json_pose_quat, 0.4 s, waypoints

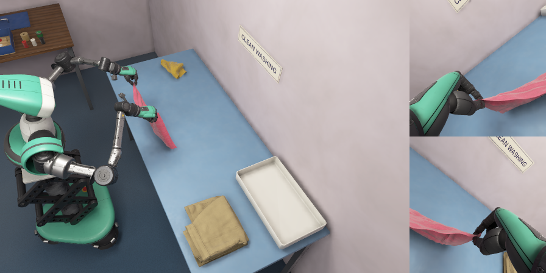R 598 -153 1086, 17 0 -98, 98 1 17, 0, tips 13 42 122, 17 50 124, 6 45 63, -10 43 56, -22 42 51. L 596 166 1087, 18 0 -98, -98 -1 -18, 0, tips 15 -37 126, 17 -50 125, 6 -45 63, -10 -43 56, -22 -42 51. Base. Camera 359 -1272 2320, 28 57 -77, 91 -42 2
{"right": {"position": [0.598, -0.153, 1.086], "rotation": [0.063, 0.699, 0.709, 0.061], "gripper": 0.000, "thumb": [0.013, 0.042, 0.122], "index": [0.017, 0.050, 0.124], "middle": [0.006, 0.045, 0.063], "ring": [-0.010, 0.043, 0.056], "little": [-0.022, 0.042, 0.051]}, "left": {"position": [0.596, 0.166, 1.087], "rotation": [0.066, -0.707, 0.701, -0.065], "gripper": 0.000, "thumb": [0.015, -0.037, 0.126], "index": [0.017, -0.050, 0.125], "middle": [0.006, -0.045, 0.063], "ring": [-0.010, -0.043, 0.056], "little": [-0.022, -0.042, 0.051]}, "base": [0.000, 0.000, 0.000]}

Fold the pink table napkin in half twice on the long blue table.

{"right": {"position": [0.619, -0.153, 1.136], "rotation": [0.032, 0.701, 0.712, 0.027], "thumb": [0.020, 0.070, 0.108], "index": [0.023, 0.021, 0.107], "middle": [0.006, 0.044, 0.064], "ring": [-0.010, 0.042, 0.056], "little": [-0.021, 0.042, 0.051]}, "left": {"position": [0.618, 0.166, 1.136], "rotation": [0.030, -0.712, 0.701, -0.031], "thumb": [0.020, -0.078, 0.105], "index": [0.024, -0.016, 0.104], "middle": [0.006, -0.044, 0.063], "little": [-0.021, -0.042, 0.051]}}
